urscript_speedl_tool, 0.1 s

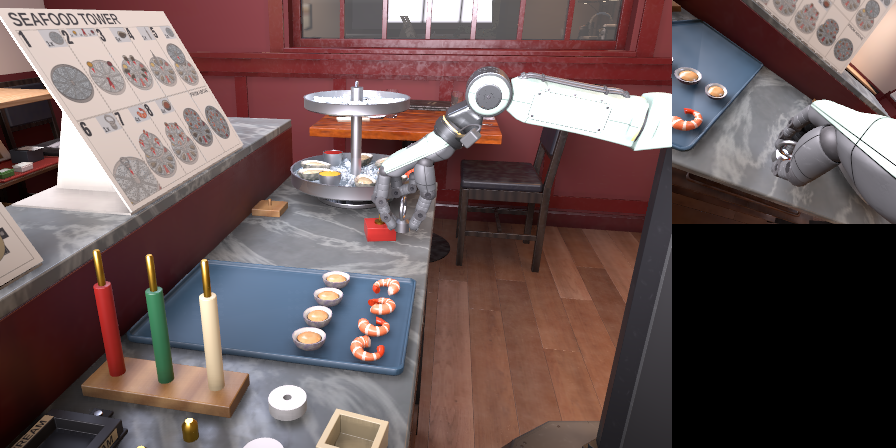R 122 341 903, 0 100 0, -94 0 34, 19, tips 20 38 149, 30 75 150, 8 76 150, -13 50 69. Base. Camera 404, 0 36 93, 100 0 0

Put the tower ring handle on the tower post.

speedl(in_tool([-0.059, 0.099, -0.243, -0.03, 0.01, -0.23]), a=5)
rq_move(247)
set_thumb([0.005, 0.015, -0.005])
set_index([0.000, 0.000, 0.000])
set_middle([0.000, 0.000, 0.000])
set_ring([-0.005, 0.009, -0.003])
set_base([0.000, 0.000, 0.00])
